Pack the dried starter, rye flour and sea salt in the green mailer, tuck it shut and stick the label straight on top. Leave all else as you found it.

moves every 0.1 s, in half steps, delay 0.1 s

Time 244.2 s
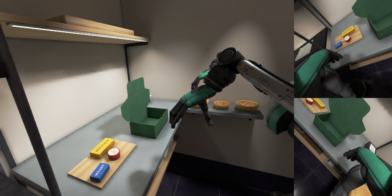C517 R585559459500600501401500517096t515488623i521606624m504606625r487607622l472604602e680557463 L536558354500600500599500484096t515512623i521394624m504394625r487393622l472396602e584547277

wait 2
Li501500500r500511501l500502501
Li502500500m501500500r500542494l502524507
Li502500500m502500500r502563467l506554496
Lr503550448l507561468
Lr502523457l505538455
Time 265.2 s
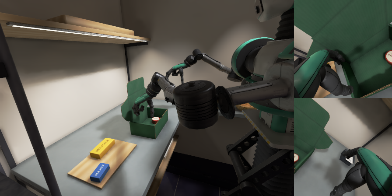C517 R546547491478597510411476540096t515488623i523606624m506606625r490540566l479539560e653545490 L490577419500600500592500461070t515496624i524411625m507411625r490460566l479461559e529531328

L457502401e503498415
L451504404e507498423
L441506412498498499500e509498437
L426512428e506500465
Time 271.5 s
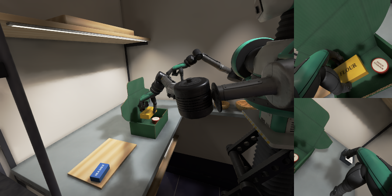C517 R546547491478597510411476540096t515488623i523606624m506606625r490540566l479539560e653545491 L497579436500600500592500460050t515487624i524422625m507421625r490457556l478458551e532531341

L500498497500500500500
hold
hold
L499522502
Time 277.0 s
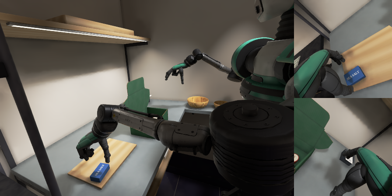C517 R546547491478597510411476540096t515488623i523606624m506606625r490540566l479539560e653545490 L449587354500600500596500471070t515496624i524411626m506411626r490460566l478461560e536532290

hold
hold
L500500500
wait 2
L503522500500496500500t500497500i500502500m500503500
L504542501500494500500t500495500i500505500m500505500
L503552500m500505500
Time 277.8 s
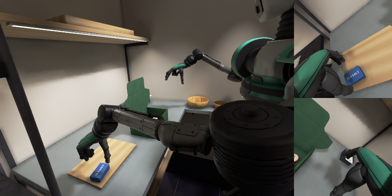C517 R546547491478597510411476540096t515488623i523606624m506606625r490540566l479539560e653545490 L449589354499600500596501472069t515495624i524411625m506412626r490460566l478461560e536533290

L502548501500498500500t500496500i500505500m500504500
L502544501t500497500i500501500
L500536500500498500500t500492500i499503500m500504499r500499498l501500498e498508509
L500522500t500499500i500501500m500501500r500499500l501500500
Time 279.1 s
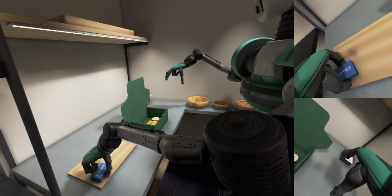C517 R546547491478597510411476540096t515488623i523606624m506606625r490540566l479539560e653545490 L449603354500600500597500475044t515483625i524424626m506424626r490460566l479461560e536537293

Lt500496500i500506500m500505500
Lt500501500i500501500m500502500
Lt500494499i499502499m500502499r500500499l500500499
Lt501488498i499504499m500504498r500500497l500500497
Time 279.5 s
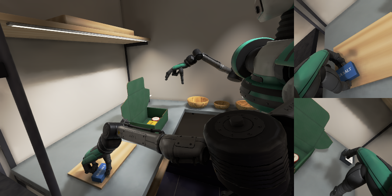C517 R546547491478597510411476540096t515488623i523606624m506606625r490540566l479539560e653545490 L449603354500600500597500475040t515483625i524428626m506428626r490460566l479461560e536537293

Lt501483497i499507499m500506498l501500497
L500494500t501485497r500500497
L500470500t501485497i499509498m500508498r500500497l501499497
L503440502
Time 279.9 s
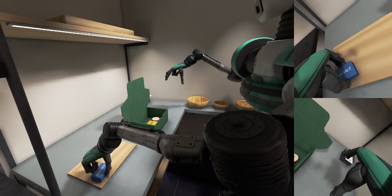C517 R546547491478597510411476540096t515488623i523606624m506606625r490540566l479539560e653545490 L449602354500600500597500475037t515480624i523428626m506428625r490460563l479461557e536537293

L517422520500502500500r500500497l500500498
L536422542500504500500r500500497l500500498
L554442565500506500500
L566462579501508498500e492486511
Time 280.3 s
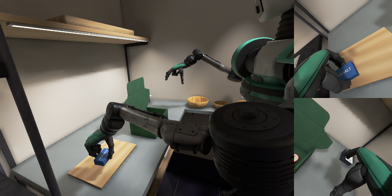C517 R546547491478597510411476540096t515488623i523606624m506606625r490540566l479539560e653545490 L454587360499600500596501474037t515480624i523429625m506429625r490460559l479460554e536533290

L571474585500510497500m500507498r500499498l500499498e489490522
L570474584498510499500e488494526
L567478587500508500500e487498535
L565482590501508498500t500485497r500499499l500499499e484500545
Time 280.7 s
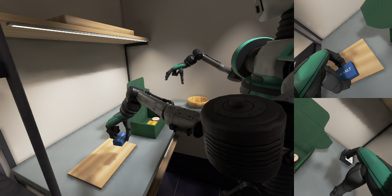C517 R546547491478597510411476540096t515488623i523606624m506606625r490540566l479539560e653544490 L469581378499600500594500467037t515480624i523429625m506429625r490459557l479459552e534531294

L561486595501506498500e483500557
L556492599500504500500e483502567
L549494601500504500500i500507499r499498499e486502576
L545498603e490504584
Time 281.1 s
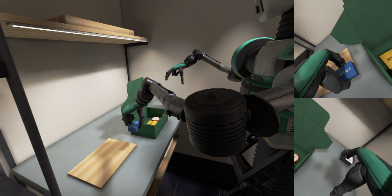C517 R546547491478597510411476540096t515488623i523606624m506606625r490540566l479539560e653545490 L482579399500600500593500463037t515480624i523429625m506429625r490458556l478458551e530531305

L544498602500504500500e495502591
L544500602e501502593
L542498601e508500590
L540502597500502500500e513500590
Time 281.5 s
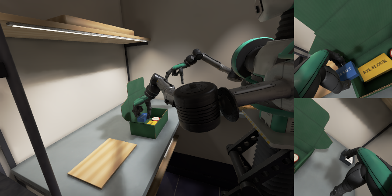C517 R546547491478597510411476540096t515488623i523606624m506606625r490540566l479539560e653544490 L491579421500600500592500462037t515480624i524429626m506428625r490457556l478458551e529531325

L533500579500504500500
L526500556
L511498528
hold
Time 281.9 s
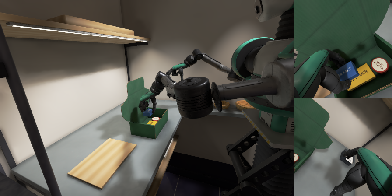C517 R546547491478597510411476540096t515488623i523606624m506606625r490540566l479539560e653544490 L497579436500600499592499460037t515480624i524429626m506428625r490457556l478458551e532531341

L500498497502500501500t502485497
hold
hold
L498530499
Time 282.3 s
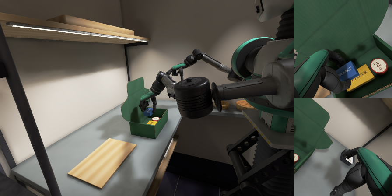C517 R546547491478597510411476540096t515488623i523606624m506606625r490540566l479539560e653545490 L497579436500600500592500460037t516480624i524429626m506428625r490457556l478458551e532531342

L497558500
L498570499
L498566499
L500554500e507518500
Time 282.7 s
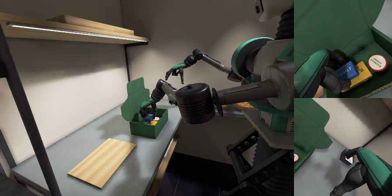C517 R546547491478597510411476540096t515488623i523606624m506606625r490540566l479539560e653545490 L497591436500600500592500460037t516480624i524429626m506428625r490457556l478458551e534536342

L503536500
L501518498
hold
hold
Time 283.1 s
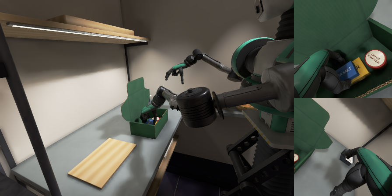C517 R546547491478597510411476540096t515488623i523606624m506606625r490540566l479539560e653545490 L497598436500600500592500460037t516480624i524429626m506428625r490457556l478458551e535539343

hold
hold
hold
L500496500
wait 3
R488492499504500508500t500505501i500491501m500494500 L500500500t501492499i499504499m500504499
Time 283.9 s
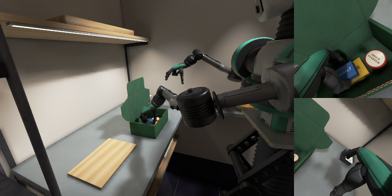C517 R546547491478597510411476540096t515488623i523606624m506606625r490540566l479539560e653545490 L497597436500600500592500460037t516480624i524429626m506428625r490457556l478458551e535539343

R477486498506500515500t500511501i500486501m500489500 L500502500t500501500i500501500m500501500
R469482495509500522500t500511501i501486500m500488500 Li500499500m500499500
R465480494511500526500t500513500i501489500m500488500 Lt500501500i500498500m500498500
R463480493511500528500t500512500i500488500m500488500 L500494500t500501500i500497500m500497500
